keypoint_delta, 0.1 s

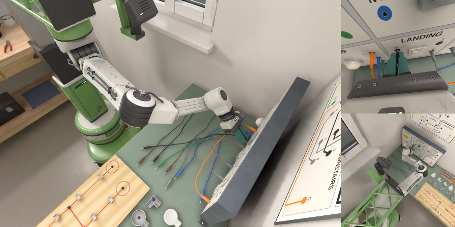R 307 685 350, 58 64 -50, -65 0 -76, 10. Base. Camera 1691, -2 81 58, 100 2 0

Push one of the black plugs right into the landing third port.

R511500491493499492506499507 B500500500
